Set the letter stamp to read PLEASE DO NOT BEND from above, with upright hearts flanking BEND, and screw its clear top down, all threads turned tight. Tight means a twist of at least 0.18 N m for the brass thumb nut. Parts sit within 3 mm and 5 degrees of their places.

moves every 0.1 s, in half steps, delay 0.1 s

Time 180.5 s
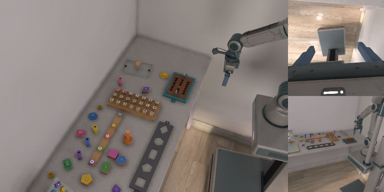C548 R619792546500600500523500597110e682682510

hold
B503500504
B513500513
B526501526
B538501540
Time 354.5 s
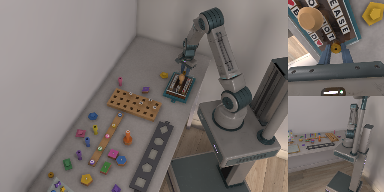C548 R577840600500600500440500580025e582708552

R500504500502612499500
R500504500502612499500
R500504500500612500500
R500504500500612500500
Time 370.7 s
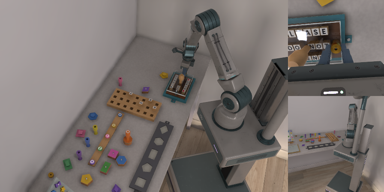C548 R577841600500600500554500584026e577710550

R500504500501612497500
R500504500499610498500
R500504500500610500500
R501504502502612499500
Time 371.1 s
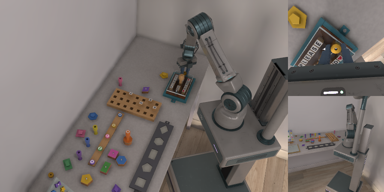C548 R577841600500600500598500520026e569713547

R500504500502612499500
R500504500502612499500
R500504500500612500500e455532480
R501504502500612500500
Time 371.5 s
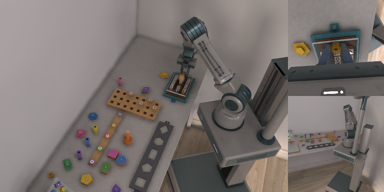C548 R577841600500600500582500443026e561718543

R501504502500610500500
R501504502502612499500
R500504500501612497500
R500502500499612498500
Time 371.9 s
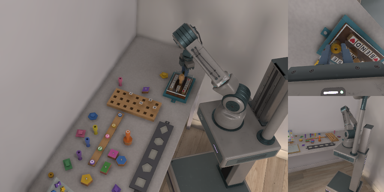C548 R577841600500600500516500401026e553724539

R500502500500612500500
R500502500500612500500
R500502500502610499500e468536485
R500502500502578499500
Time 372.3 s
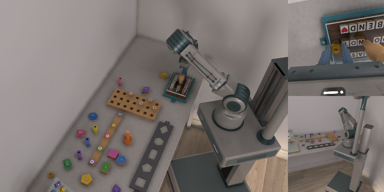C548 R577841600500600500432500426026e547730536

R500502500500536500500
hold
hold
R500502500500500500510
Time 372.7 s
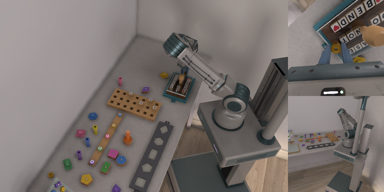C548 R577841600500600500422500438026e546732536

hold
hold
R500498500500488500500
R500496500500472500500
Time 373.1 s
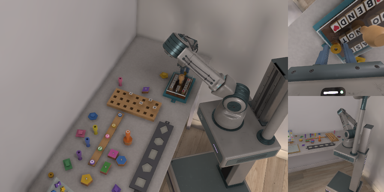C548 R577841600500600500422500437036e546731536

R500496500500444500500
R502498499500414500500
R502498499500396500500
R500500500500390500500e524474512
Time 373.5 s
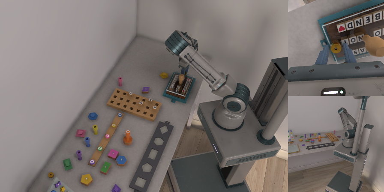C548 R577841600500600500469500405036e551726538

R500500500500390500500
R500500500500390500500
R500500500500390500500
R500500500498390501500
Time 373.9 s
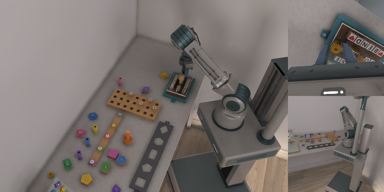C548 R577841600500600501547501412036e557720541

R500500500497390499500
R500500500500390500500
R500500500500390500500e534478514
R502498499500390500500
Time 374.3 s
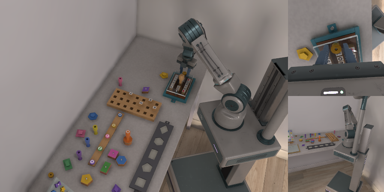C548 R577841600500600500593500463036e565715544

R500500500500390500500
R500500500498390501500
R500500500498390501500
R500500500500392500500
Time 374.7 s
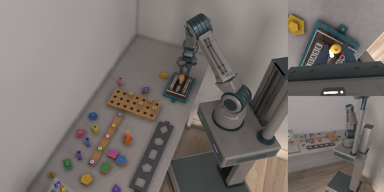C548 R577841600500600500591500542036e574711549

R500500500500392500500
R500500500500390500500
R500500500500390500500e532490515
R502500499500390500500
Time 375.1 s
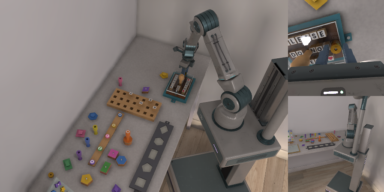C548 R577841600500600500533500594036e582709552

R499500498500390500500
R500500500500392500500
R500500500500392500500
R500500500500390500500
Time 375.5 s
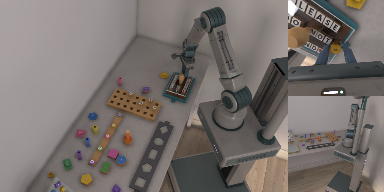C548 R577841600500600500446500584036e590707556

R500500500500390500500
R500500500498392501500
R500500500498392501500
R502500499500392500500
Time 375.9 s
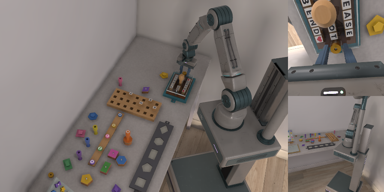C548 R577841600500600500405500530036e598707560

R500500500500422500500
R500500500500466500500
hold
hold
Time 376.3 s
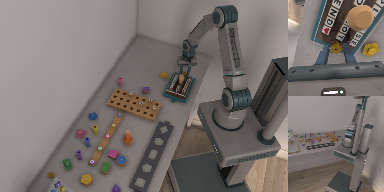C548 R577841600500600500401500485036e601707561

R500498500500502500464
hold
R500500500500500500500
hold
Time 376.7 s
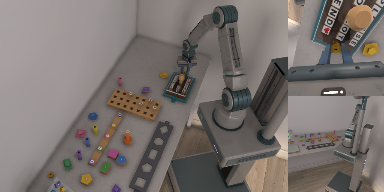C548 R577841600500600500401500485026e602707561

hold
R500502500500512500500
R500506500500528500500
R499506498500556500500
R499506498500586500500
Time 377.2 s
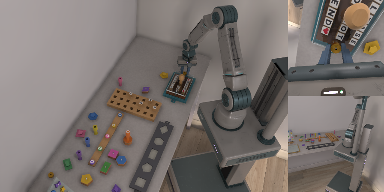C548 R577841600500600500400500499026e600707560

R499506498500606500500
R499506498500612500500
R500506500502612499500
R500506500502610499500e454506482
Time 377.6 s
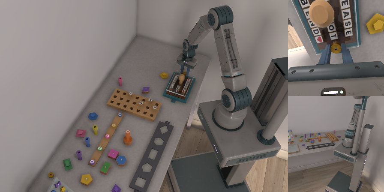C548 R577841600500600500426500567026e593707557

R500506500500610500500
R500506500500612500500
R500506500502612499500
R498506501502612499500
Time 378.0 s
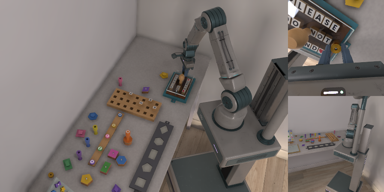C548 R577841600500600500497500600026e584708553

R498506501500612500500
R500506500500612500500
R500506500499612498500
R500504500499612498500e450520479
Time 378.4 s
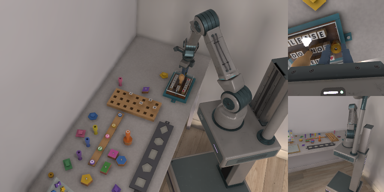C548 R577841600500600500577500564026e576710550

R500504500502612499500
R500504500502612499500
R500504500500612500500
R500504500499612498500
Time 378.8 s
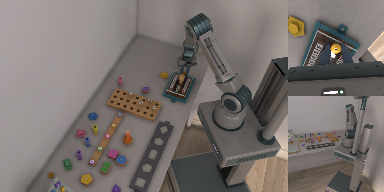C548 R577841600499600500599501489026e568714546

R500504500499612498500
R500504500500610500500
R502504499502610499500e456532481
R502504499501612497500
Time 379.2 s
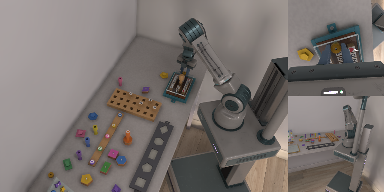C548 R577841600499600500570500428026e559719542

R500504500501612497500
R501504502500612500500
R501504502500612500500
R500504500502612499500
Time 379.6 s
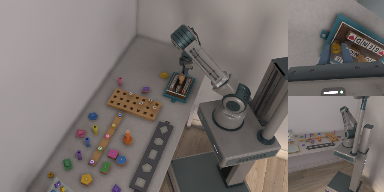C548 R577841600500600500496500400026e552725539

R500502500502612499500
R500502500502610499500e470536484
R500502500500580500500
R500502500500536500500
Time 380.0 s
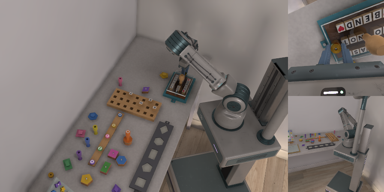C548 R577841600500600500427500432026e547731536

hold
hold
R500502500500500500511
hold
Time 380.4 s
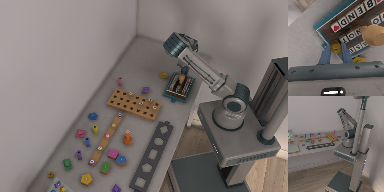C548 R577841600500600500422500438030e547731536

hold
hold
R500500500500496500500
R500498500500482500500
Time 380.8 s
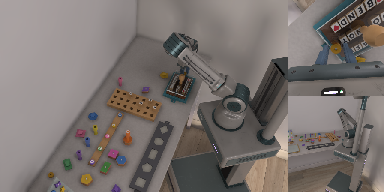C548 R577841600500600500422500437037e547731536

R500496500500460500500
R500496500500428500500
R500498500500404500500
R500500500500392500500e524474512
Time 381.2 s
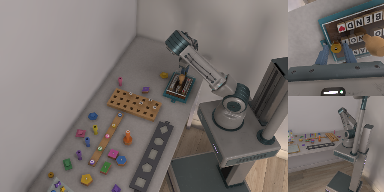C548 R577841600500600500460500408037e550727538

R500500500500390500500
R500500500500390500500
R500500500500390500500
R502498499498390501500
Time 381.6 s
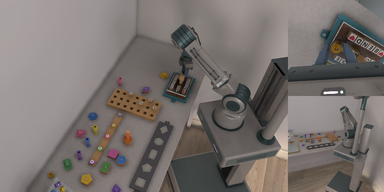C548 R577841600500600500538500408037e557721541

R502498499498390501500
R500500500500390500500e532478515
R500500500500390500500
R500500500500390500500
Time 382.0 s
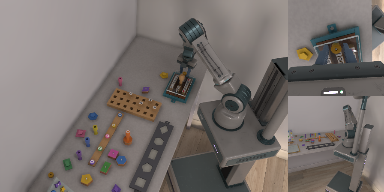C548 R577841600500600500593500464037e564716544

R500500500500390500500
R500500500500390500500
R499500498500390500500
R500500500500392500500
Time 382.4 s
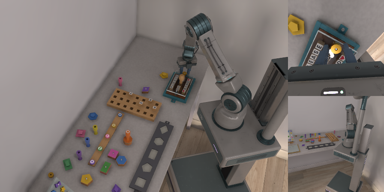C548 R577841600500600501591500542037e573711548

R500500500497392499500
R500500500497390499500
R500500500500390500500
R500500500501392502500e534490514
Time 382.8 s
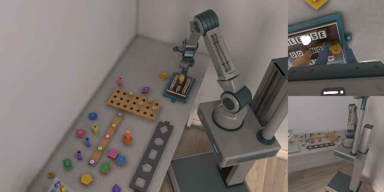C548 R577841600500600500533500594037e581709552

R500500500500392500500
R500500500500390500500
R500500500500390500500
R502500499500390500500
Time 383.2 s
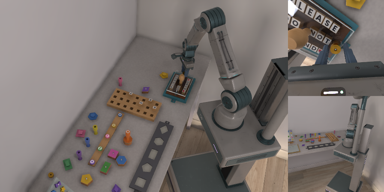C548 R577841600500600500446500584037e589708555

R500500500500390500500
R500500500498392501500
R500500500498392501500
R500500500500392500500
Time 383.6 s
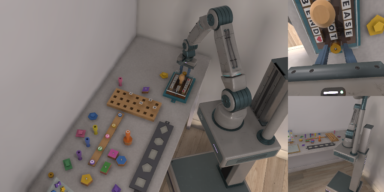C548 R577841600500600500405500530037e597707559

R500500500500404500500
R500500500500444500500
R500500500
R499500498500498500500
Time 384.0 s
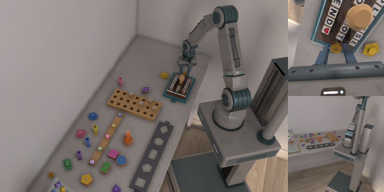C548 R577841600500600500401500485037e602708561

hold
R500500500500502500464
hold
R500500500500500500500
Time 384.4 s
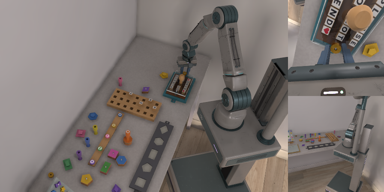C548 R577841600500600500401500485024e601708561

hold
R500500500500504500500
R500502500500518500500
R500504500500540500500
R500506500500572500500
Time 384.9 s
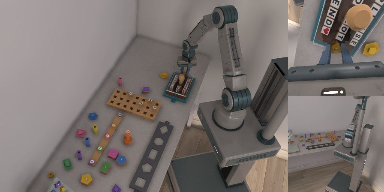C548 R577841600500600500400500499024e600708561

R500506500500598500500
R500506500500610500500
R500506500502612499500
R500504500502612499500
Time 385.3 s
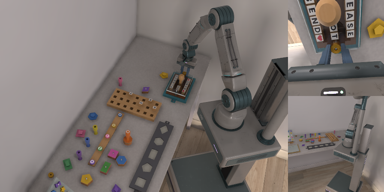C548 R577841600500600500419500559024e594707558

R498500501500478500500
R498500501
hold
hold
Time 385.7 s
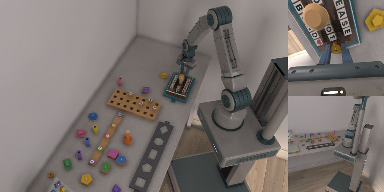C548 R577841600500600500419500559024e595707558

hold
R501500502500506500500
R501500502500510500500
hold
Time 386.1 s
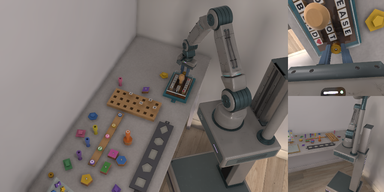C548 R577841600500600500420500560024e595707558

hold
R500500500500502500520
hold
hold
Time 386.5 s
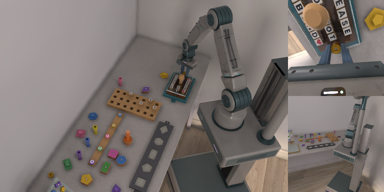C548 R577841600500600500421500561043e595707558

R500500500500502500500
R500498500
R500488500
R500474500500502500500
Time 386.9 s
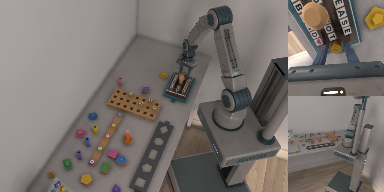C548 R577840600500600500422500562044e595707558

R500450500500508500500
R500428500500518500500
R500418500500526500500
R500420500500530500500
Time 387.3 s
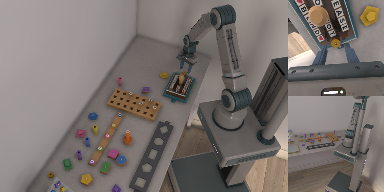C548 R577829600500600500428500569044e598700549

R500440500500524500500
R500462500500516500500
R500482500499508498500
hold
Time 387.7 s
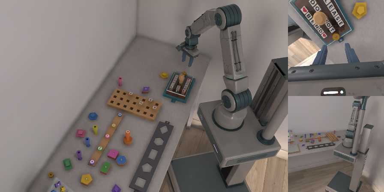C548 R577817600500600500439500580044e599696543

hold
hold
hold
B500500505
B500500515
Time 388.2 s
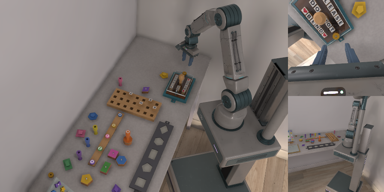C548 R577817600500600500439500579044e599696543

B500500527
R497500499 B500500538
B500500547
R499500498 B500500556
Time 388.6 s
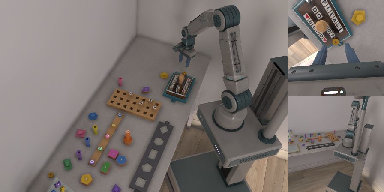C548 R567817594500600500432500573044e595696539

R499500498 B500500563
B500500569
B500500575
B500500580
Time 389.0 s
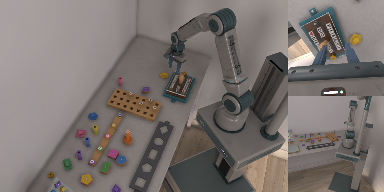C548 R551817578500600500419500558044e588696530

B500500583
B500500583
B500500583
B500500581
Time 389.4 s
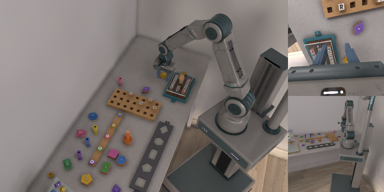C548 R536817559500600500408500540044e583696518

B500500579
B500500574
B500500568
B500500560
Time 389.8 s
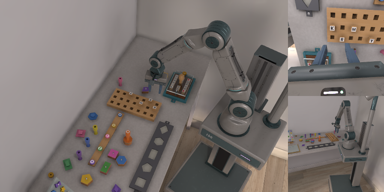C548 R526817535500600500402500518044e581696506

B500500551
B500500542
B500500532
R501500502 B500500522
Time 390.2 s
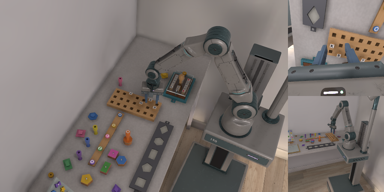C548 R523817519500600500400500504044e581696499

B500500511
R501500502 B503500503
B510500499
B519500499
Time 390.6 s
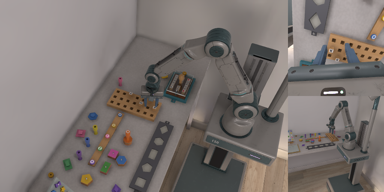C548 R522817515500600500400500501044e580696497

B528500499
B537500500
B545500500
B552500500
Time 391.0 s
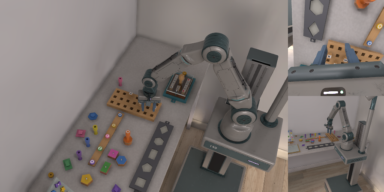C548 R517817504500600500400500501044e574696483

B558500500
B564500500
B568500500
B570500500
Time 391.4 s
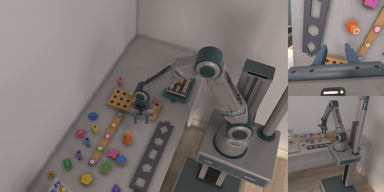C548 R507817481500600500400500501044e563696459

B571500500
B571500499
B570500499
B568500499
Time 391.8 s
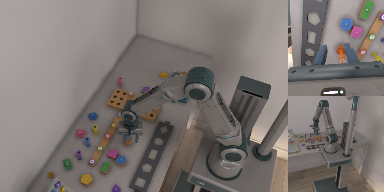C548 R494818453500600500400500501044e551696432

B564500500
B559500500
B553500500
B546500499
